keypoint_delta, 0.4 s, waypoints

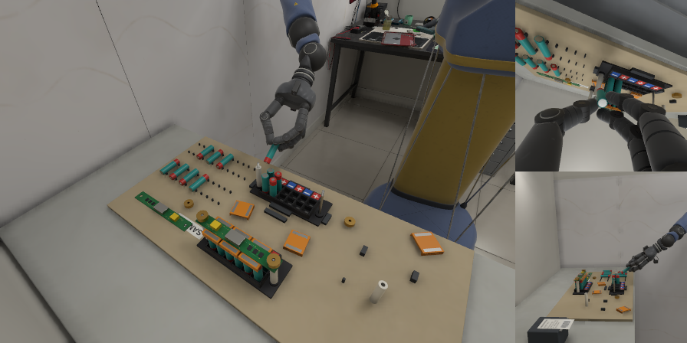R 30 405 564, -42 54 -73, 90 18 -39, 3, tips 0 -16 176, 15 16 178, -15 3 175. Base. Camera 529, -3 67 74, 100 5 0

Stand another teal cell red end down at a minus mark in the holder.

R493440443531558540525561554t500506498i500489496m500500500
